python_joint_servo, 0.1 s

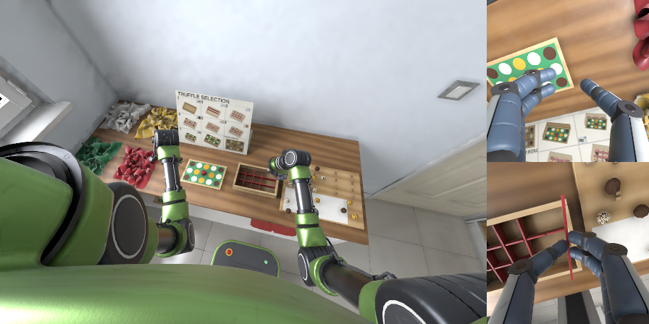R joints -17 5 98 28 -82 114, 508 -57 901, 10 -12 -99, -15 -98 11, 0, tips 0 -7 145, 12 8 146, -12 8 146. L joints 25 1 108 -26 -78 -140, 452 449 942, 0 0 -100, 39 92 0, 32, tips 0 25 145, 12 -24 146, -12 -24 147. Torso joints 720. Base. Camera 98 16 1709, 48 11 -87, 23 -97 0
right.servo_j([-0.300, 0.084, 1.706, 0.487, -1.435, 1.990])
right.gripper.move(0.000)
right.move_thumb(0.000, -0.007, 0.145)
right.move_index(0.012, 0.008, 0.146)
right.move_middle(-0.012, 0.008, 0.146)
left.servo_j([0.443, 0.017, 1.893, -0.449, -1.370, -2.451])
left.gripper.move(0.032)
left.move_thumb(0.000, 0.025, 0.145)
left.move_index(0.012, -0.024, 0.146)
left.move_middle(-0.012, -0.024, 0.147)
torso.move(0.720)
base.move(0.000, 0.000, 0.000)

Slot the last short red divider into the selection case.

right.servo_j([-0.366, 0.088, 1.684, 0.507, -1.441, 1.927])
right.move_thumb(0.000, 0.002, 0.141)
right.move_index(0.012, 0.000, 0.143)
right.move_middle(-0.012, 0.000, 0.143)
left.move_index(0.012, -0.023, 0.146)
